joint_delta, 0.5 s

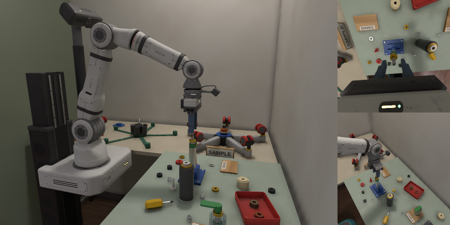R joints -4 11 105 0 63 4, 522 29 209, 0 0 -100, 0 -100 0, 40. Torso joints 409. Camera 704 -822 465, -30 93 -22, 95 31 -1

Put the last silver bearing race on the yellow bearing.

R444536414499555556496
